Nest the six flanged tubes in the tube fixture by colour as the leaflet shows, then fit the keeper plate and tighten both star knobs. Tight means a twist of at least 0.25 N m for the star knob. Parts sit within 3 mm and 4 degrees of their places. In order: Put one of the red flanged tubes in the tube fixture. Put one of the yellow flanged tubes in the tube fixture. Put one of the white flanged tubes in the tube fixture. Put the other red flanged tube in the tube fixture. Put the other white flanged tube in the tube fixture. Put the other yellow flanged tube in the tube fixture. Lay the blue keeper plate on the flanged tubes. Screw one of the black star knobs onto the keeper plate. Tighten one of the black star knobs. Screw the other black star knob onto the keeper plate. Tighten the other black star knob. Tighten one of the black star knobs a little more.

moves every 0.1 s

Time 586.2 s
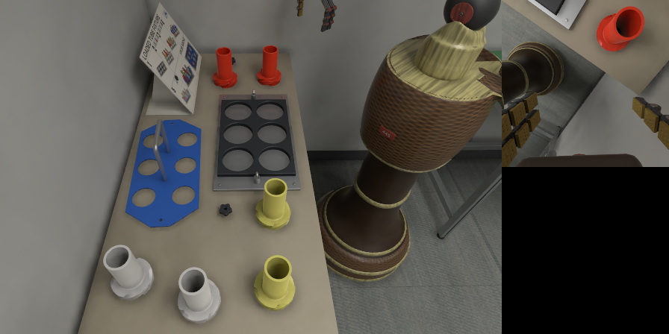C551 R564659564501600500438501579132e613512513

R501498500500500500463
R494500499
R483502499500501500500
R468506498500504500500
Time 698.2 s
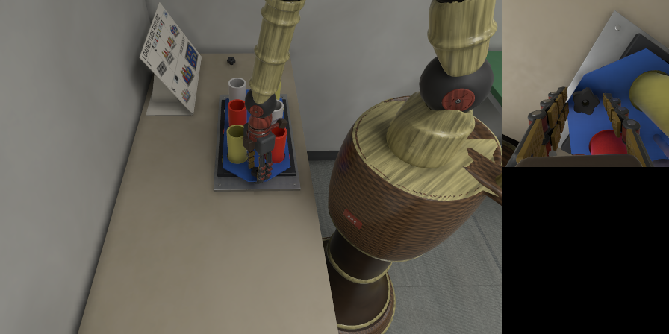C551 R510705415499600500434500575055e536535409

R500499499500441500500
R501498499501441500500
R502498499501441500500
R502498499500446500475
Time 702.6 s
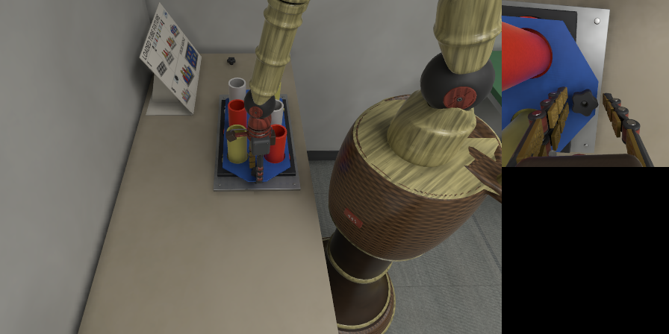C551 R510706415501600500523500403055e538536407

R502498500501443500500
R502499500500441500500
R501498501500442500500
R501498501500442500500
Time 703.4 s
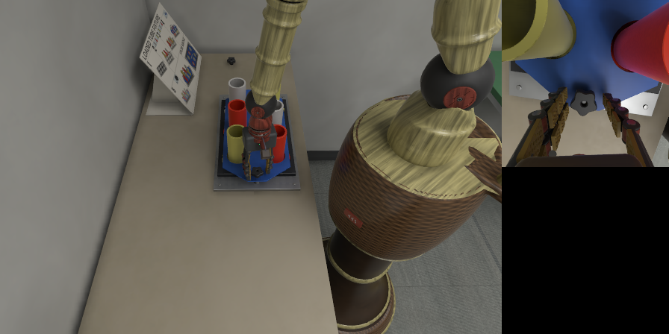C551 R510706415500600501597500522055e537535408

R501498500501441500500
R501498500500441500500
R500499500500442500500
R500499501500442500500
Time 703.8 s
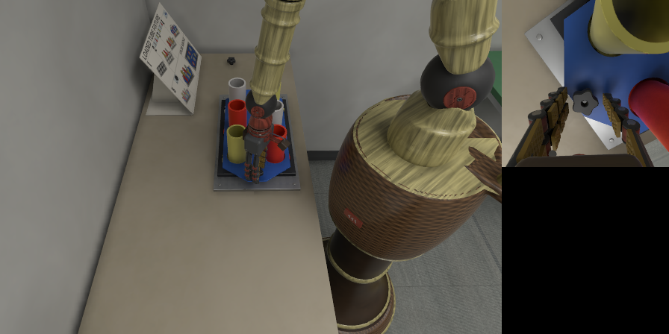C551 R510706415499600500539500592055e535535409

R501499500500441500500
R501498500500441500500
R501498499501441500500
R500498499501441500500
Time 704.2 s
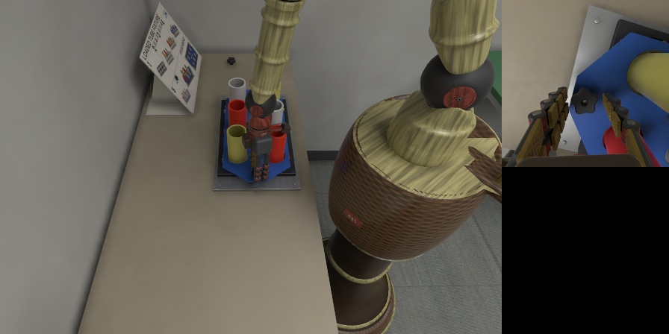C551 R510706415500600500458500591055e535535409

R500498499500442500500
R500499499500442500500
R501499499500442501500
R502498499500441500500
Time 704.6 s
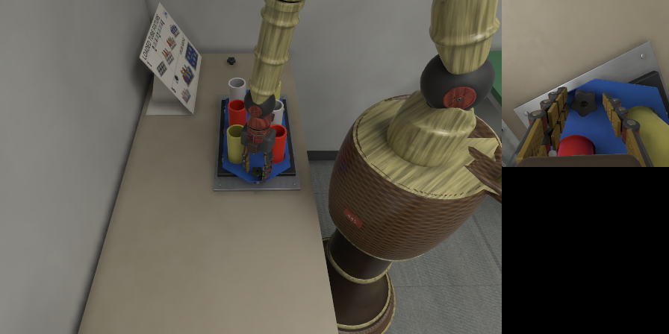C551 R509706415500600499408500539055e536535409

R503498499500441500500
R502498499500445500475
R501498499500464501500
R501498500500485501500
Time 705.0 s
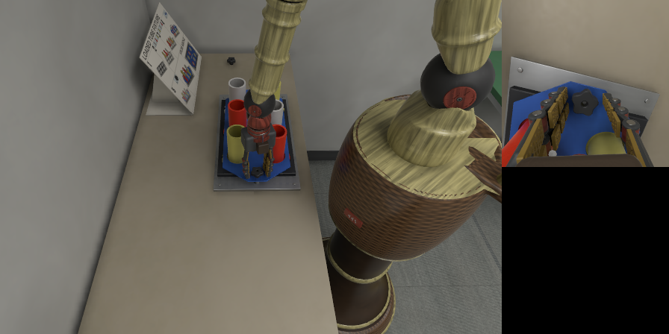C551 R510706415500600499406500467052e537535408

hold
hold
hold
hold
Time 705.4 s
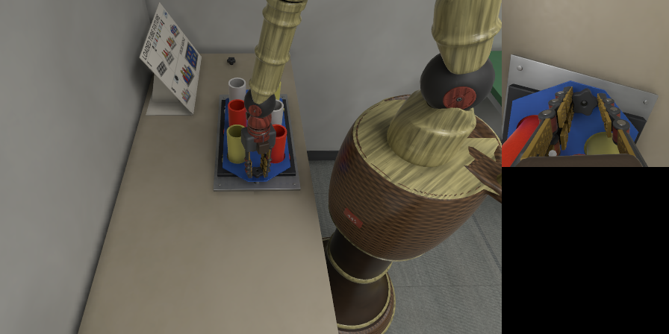C551 R509706415500600499406499466037e537535408

hold
hold
R502499500500523500490
R502499500500546500500
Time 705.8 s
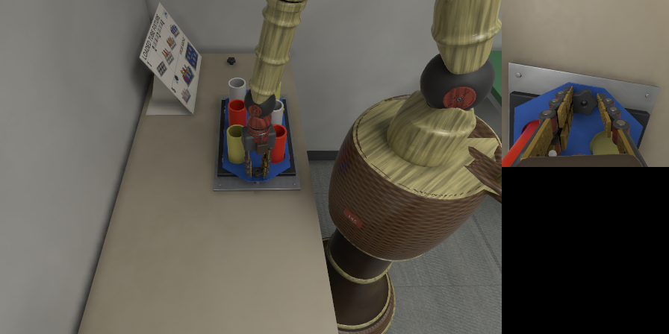C551 R509706415500600499401499487037e537535408

R502499500500558500500
R502499500500559500500
R502499500499559500500
R502499500499559500500
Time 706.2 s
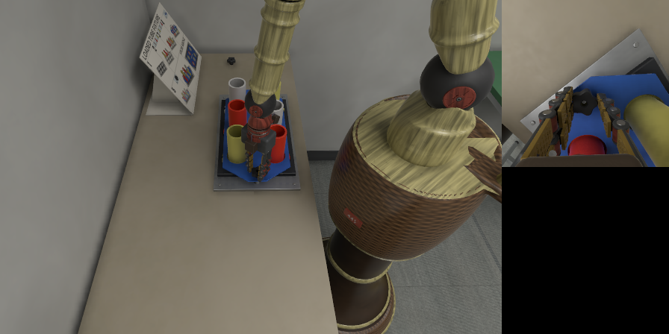C551 R509706415499600500424499565037e536535409

R503499500499559500500
R503499500499559500500
R503499500499559500500
R503499500499559500500
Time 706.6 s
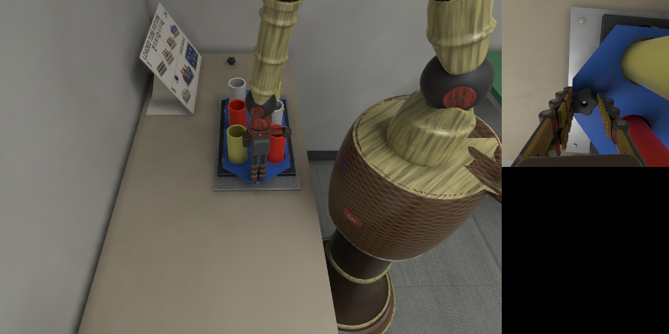C551 R509706416499600501486499599037e534534409

R503499500499559500500
R503499499499559501500
R503499499499559501500
R503499499499559501500
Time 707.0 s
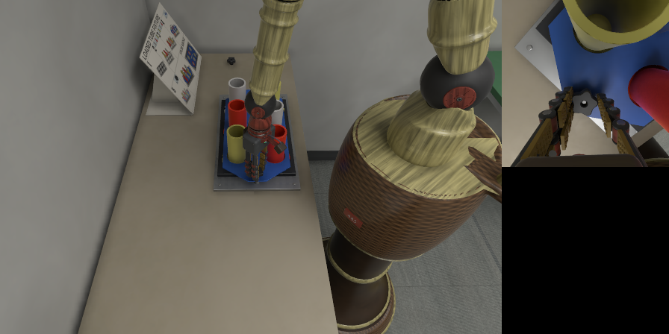C551 R510706416500600501572499569037e534535408

R503499499499559501500
R502499499499559501500
R502499499499558501500
R502499499500558501500
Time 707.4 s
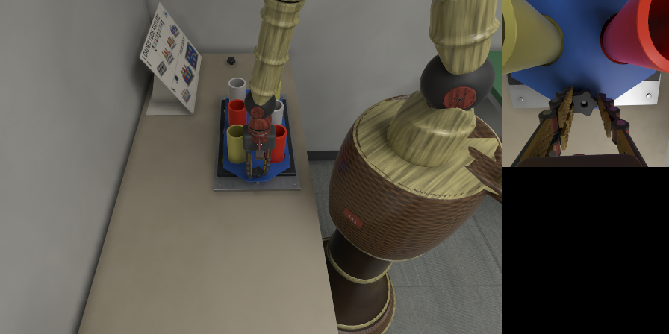C551 R510706415501600501600499493037e535535408

R502499499500559501500
R502499499500556501518
R502499499500536501500
R502499499500515501500
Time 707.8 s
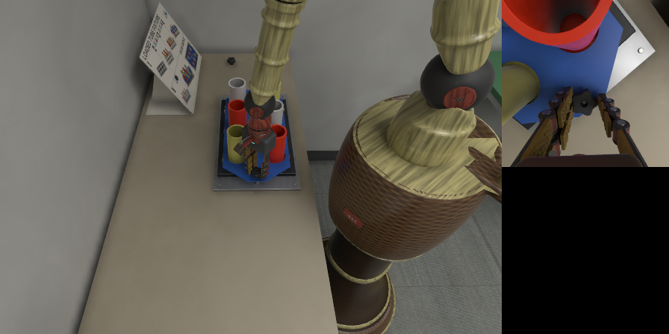C551 R510706415501600500576499435040e536535408

hold
hold
hold
hold
hold
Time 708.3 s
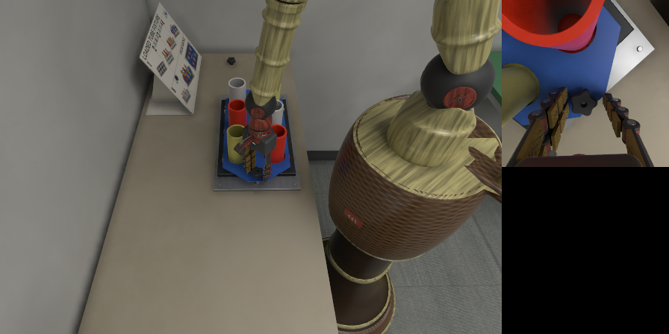C551 R510706415501600501576500435055e536535408

R501498500
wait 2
R502486500
R502472500
R501457500
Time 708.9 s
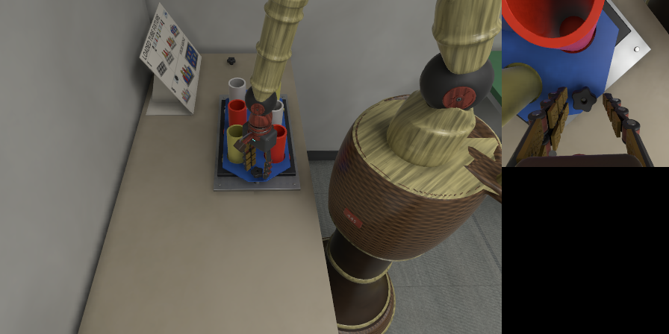C551 R510701415500600501576500435055e539531407

R501448500
R501442500
R501442500
R501444500
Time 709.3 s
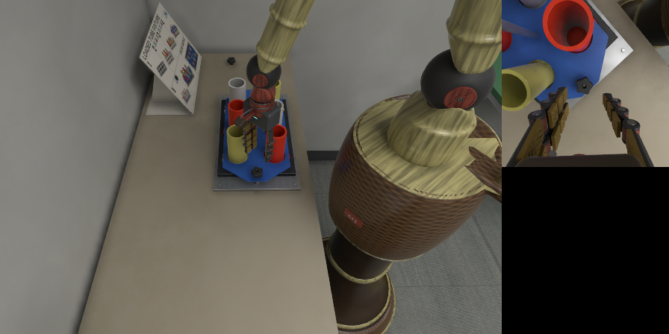C551 R511679415500600501576501435055e555515403

R501447500
R501457500
R501469500
R501484500
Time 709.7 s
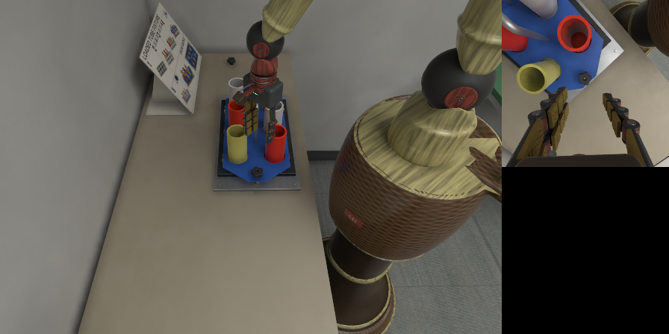C551 R511662415500600501576501435055e567505400

hold
hold
hold
hold
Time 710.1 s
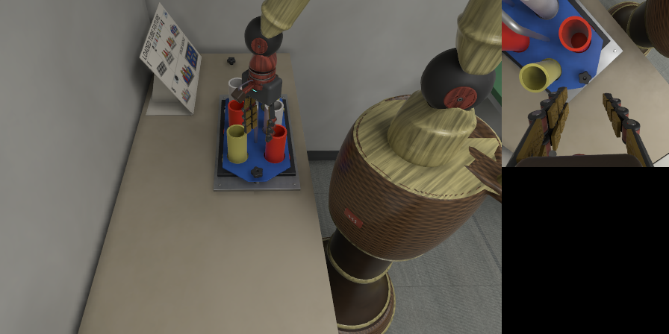C551 R510661415501600501576500435055e568505400

B499499499
B497495494
B495490488
B492484481
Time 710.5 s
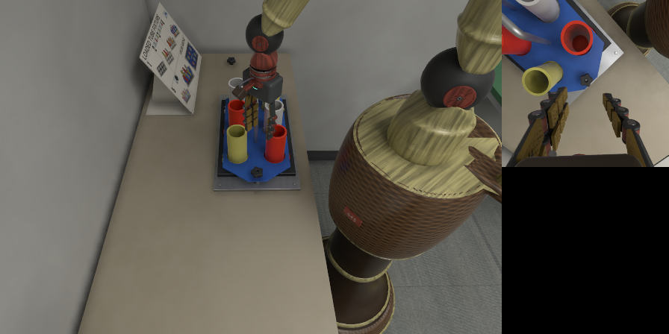C551 R511660418500600501575500433055e568505403

B488478475
B485473469
B483469463
B480465458
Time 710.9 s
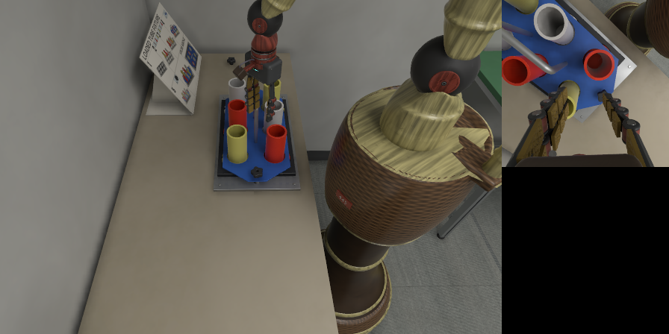C551 R512661436501600501570500428055e568505418

B478461455
B476458451
B475456448
B474455446
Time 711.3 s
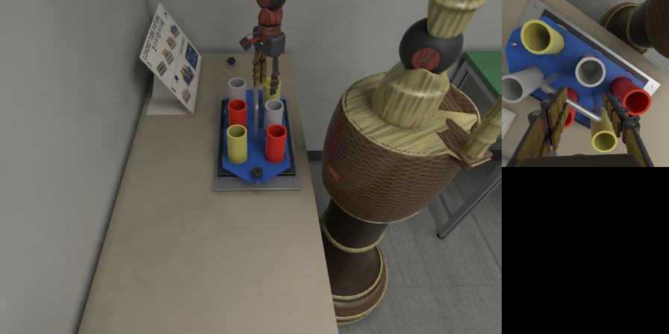C551 R516661468501600500560500420055e570505444

B474454446
B473454446
B473455446
B474456448
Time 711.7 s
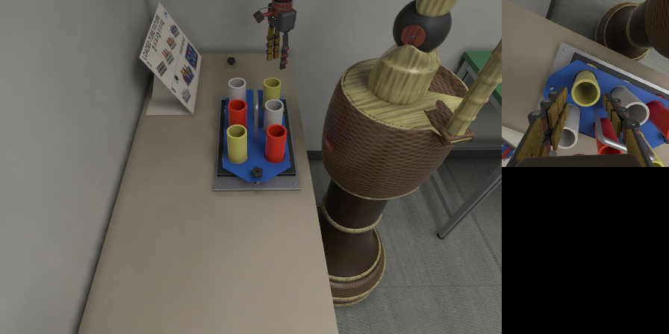C551 R527661504501600500546500411055e576505471

B476458451
B478461454
B480464457
B482468462
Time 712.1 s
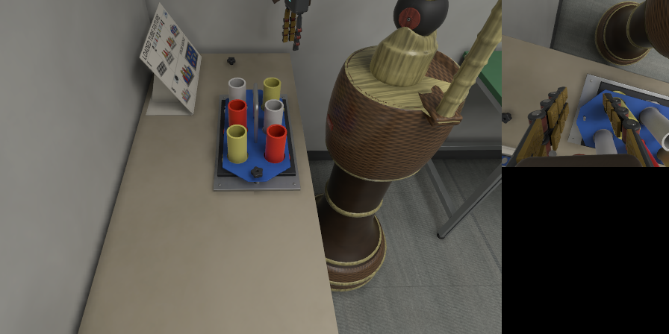C551 R544661537501600500532500405055e585505494

B485472468
B488478474
B491483480
B493488486
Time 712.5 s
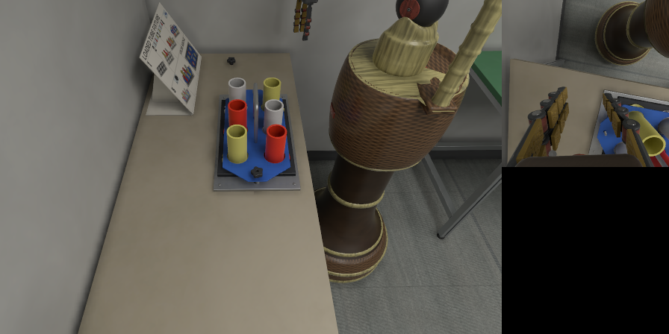C551 R553661552501600500525500403055e592505507

hold
R501498499
hold
hold
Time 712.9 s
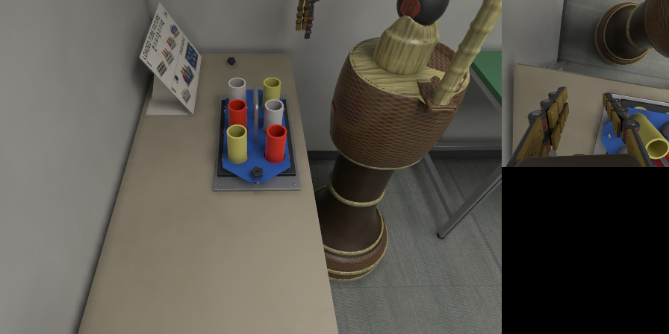C551 R555660555501600500524500403055e593505509

hold
hold
hold
hold
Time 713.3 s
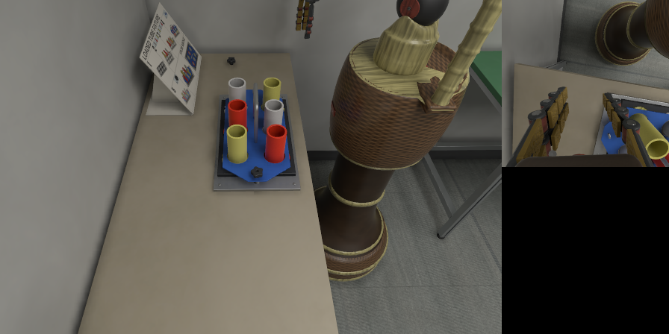C551 R556661556501600500524500403055e593505509

hold
R492504503500497500506
R482510508500492500500
R474515513500482500500
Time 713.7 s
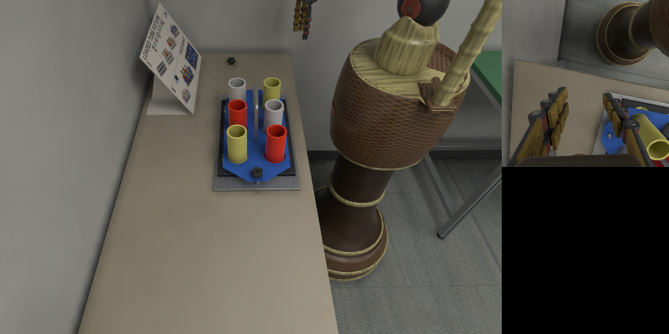C551 R552663557501600500528500404055e590507512

R472516514500472500500
R475514513500467500500
R478512510501465501500
R480510509501465501500
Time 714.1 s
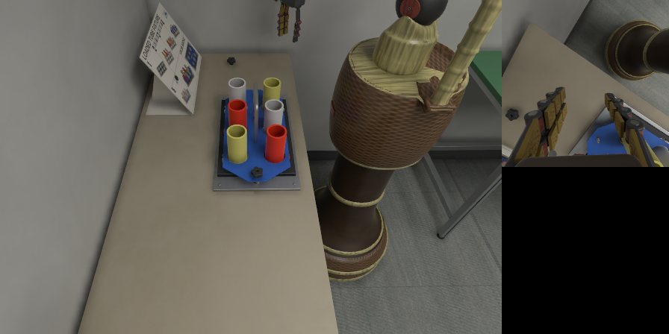C551 R541670563502600500566499425061e581513519

R481510509501465501500
R480511510500465501500
R479512510500466501500
R479511510500466501500
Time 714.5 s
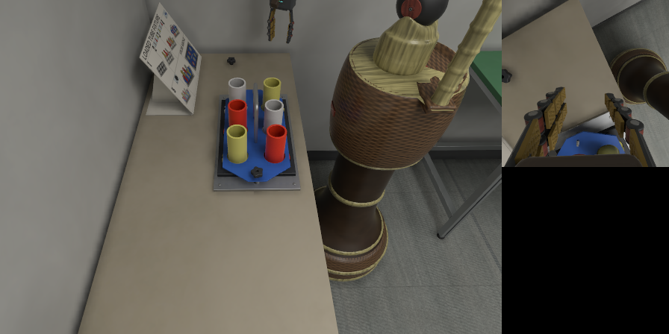C551 R533674566501600500592499461061e574519524

R480511510501465501500
R480511510501465501500
R480511509501466500500
R479511510501466500500
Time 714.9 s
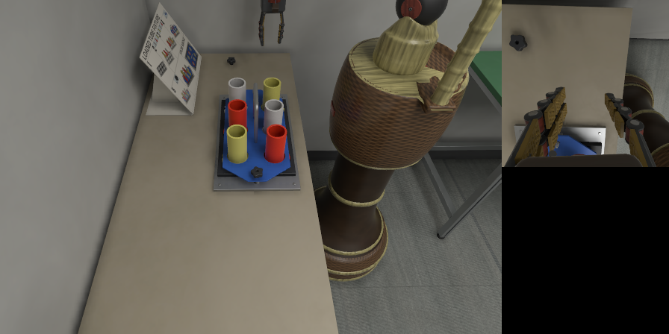C551 R523680572501600500599499515061e568526528

R480511510500465501500
R480511510500465501500
R480510510501466501500
R480511509501466501500
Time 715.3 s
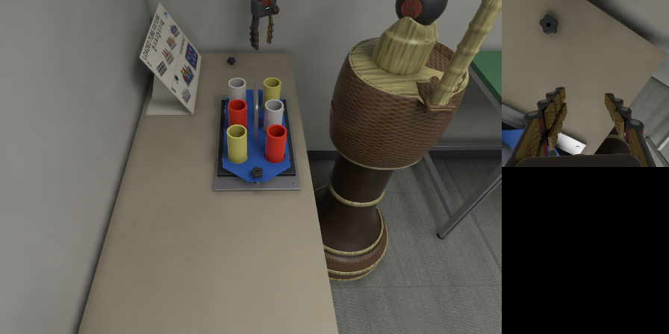C551 R514686576500600500579500561061e561533532

R480511509500465501500
R480512509500465500500
R479511510501465500500
R479511510501466501500
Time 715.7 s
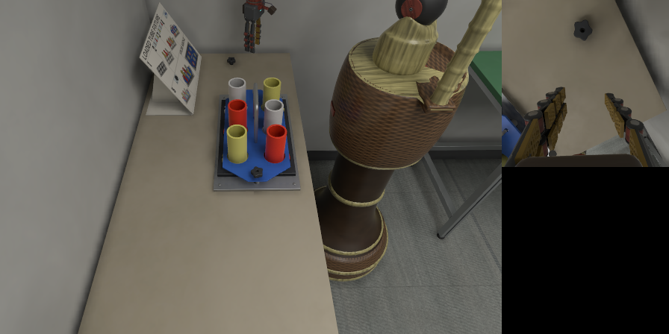C551 R506691581500600500540500591061e555540535

R480511510501466501500
R481511509501466501500
R480510510501465501500
R479510510500465501500
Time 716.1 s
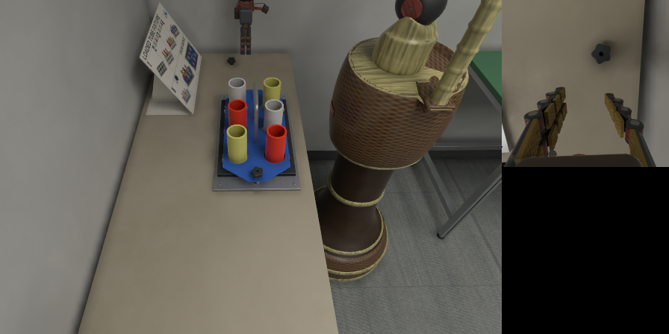C551 R497696585499600500492500600061e550548538

R478512510500465500500
R475514512501467500500
R473515513501470501500
R476514511501480501500
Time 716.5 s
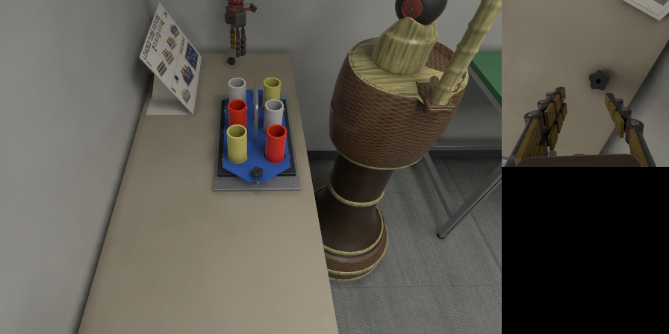C551 R486703590500600499448501585061e544560542

R482510509501490501500
R491504504
hold
hold
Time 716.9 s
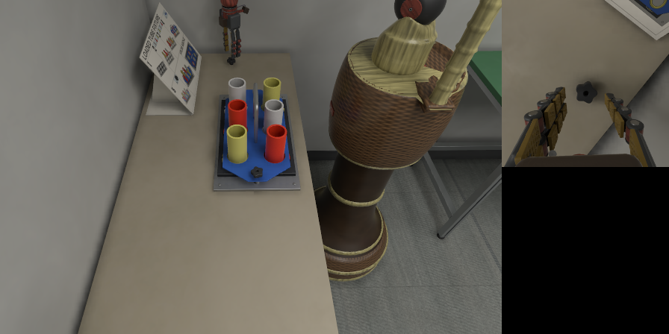C551 R481706593500600499440500580061e542565543

hold
R499505500500500500494
R498512501
R499517500500500499500
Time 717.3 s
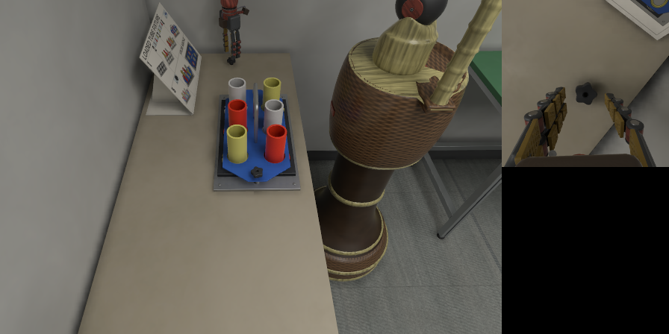C551 R481709593500600499440500580061e541568543

R500516500
R500514499
R501512499500500501473
R501506499
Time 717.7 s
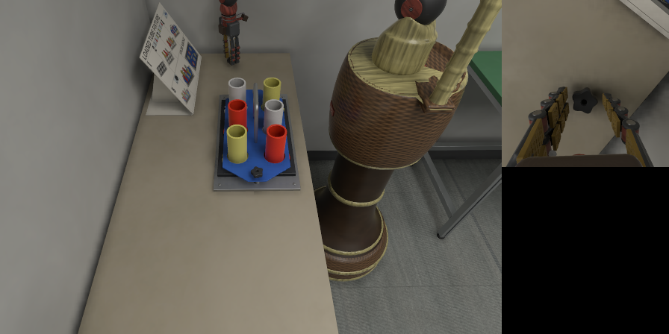C551 R480716593500600499440501580051e539574544

hold
hold
hold
R502487498
